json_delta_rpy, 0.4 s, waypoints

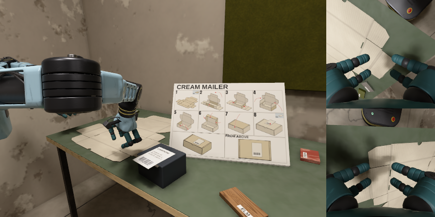R 426 -219 64, -4 34 -94, -12 93 34, 39, tips 19 -28 112, 19 28 112, -19 28 112, -19 -28 112. L 384 171 105, 17 -22 -96, -59 76 -28, 39, tips 19 28 112, 19 -28 112, -19 -28 112, -19 28 112. Base. Camera 90 -826 374, 66 71 -26, 73 -69 -4

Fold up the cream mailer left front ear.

{"right": {"position": {"x": 0.1, "y": 0.1, "z": -0.1}, "thumb": {"thumb_x": 0.0, "thumb_y": -0.2, "thumb_z": 0.1}, "index": {"index_x": 0.0, "index_y": 0.4, "index_z": 0.1}, "middle": {"middle_x": 0.0, "middle_y": 0.5, "middle_z": 0.1}, "ring": {"ring_x": 0.0, "ring_y": -0.4, "ring_z": 0.1}}, "left": {"position": {"x": -1.6, "y": -25.9, "z": -30.8}, "rotation": {"roll": -2.7, "pitch": -2.1, "yaw": -27.7}, "thumb": {"thumb_x": 0.0, "thumb_y": 0.5, "thumb_z": 0.1}, "index": {"index_x": 0.0, "index_y": -0.7, "index_z": -0.1}, "middle": {"middle_x": 0.0, "middle_y": -0.7, "middle_z": -0.1}, "ring": {"ring_x": 0.0, "ring_y": 0.7, "ring_z": -0.1}}}
